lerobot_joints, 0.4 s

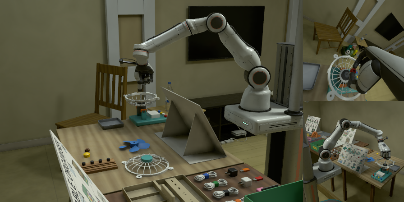R joints 23 33 83 -66 82 83, 594 -379 199, -1 -4 -100, -36 -93 5, 8, tips 24 45 154, 25 84 156, 9 63 92, -14 60 82, -31 58 74. Torso joints 583. Base. Camera 1097 1403 631, -29 -92 -26, -95 31 -1
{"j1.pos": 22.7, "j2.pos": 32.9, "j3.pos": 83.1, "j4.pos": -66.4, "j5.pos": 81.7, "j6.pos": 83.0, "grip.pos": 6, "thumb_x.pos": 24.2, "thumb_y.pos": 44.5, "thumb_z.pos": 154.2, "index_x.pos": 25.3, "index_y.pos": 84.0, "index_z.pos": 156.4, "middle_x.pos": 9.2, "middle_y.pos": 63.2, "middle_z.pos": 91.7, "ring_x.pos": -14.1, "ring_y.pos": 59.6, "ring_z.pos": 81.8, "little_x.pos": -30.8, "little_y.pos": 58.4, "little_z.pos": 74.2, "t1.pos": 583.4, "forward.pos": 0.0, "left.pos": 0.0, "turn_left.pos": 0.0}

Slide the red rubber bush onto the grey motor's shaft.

{"j1.pos": 23.2, "j2.pos": 32.7, "j3.pos": 85.3, "j4.pos": -66.8, "j5.pos": 79.2, "j6.pos": 84.5, "grip.pos": 0, "thumb_x.pos": 24.3, "thumb_y.pos": 47.0, "thumb_z.pos": 153.6, "index_x.pos": 25.5, "index_y.pos": 80.9, "index_z.pos": 155.1, "middle_x.pos": 9.2, "middle_y.pos": 62.5, "middle_z.pos": 91.4, "ring_x.pos": -14.2, "ring_y.pos": 59.9, "ring_z.pos": 81.4, "little_x.pos": -29.7, "little_y.pos": 57.5, "little_z.pos": 75.0, "t1.pos": 583.4, "forward.pos": 0.1, "left.pos": 0.2, "turn_left.pos": 0.0}
